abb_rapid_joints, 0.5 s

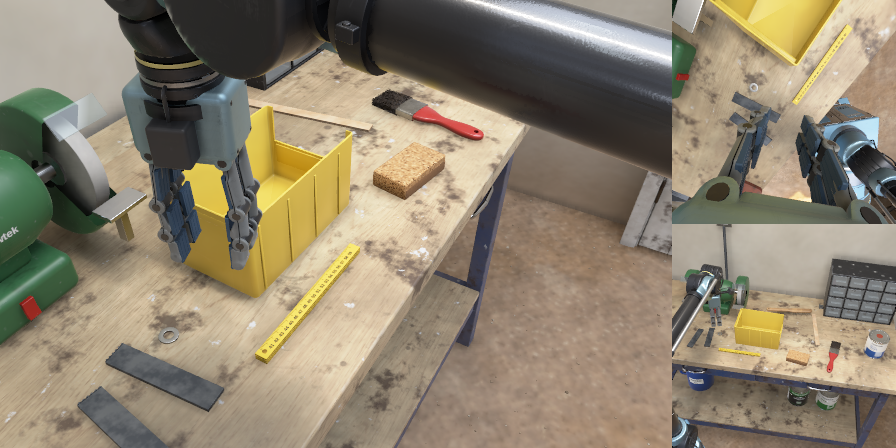R joints -39 -6 86 0 90 64, 638 308 187, 0 0 -100, -42 -91 0, 45. Camera 201 296 552, 74 -18 -64, -24 -97 -1
MoveAbsJ [-39.4,-6.3,85.8,-0.5,89.5,64.0], vmax, fine, tool0;
g_MoveTo 45.3;

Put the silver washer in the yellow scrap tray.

MoveAbsJ [-40.2,2.8,97.9,-0.4,89.4,71.4], vmax, fine, tool0;
g_MoveTo 38.3;
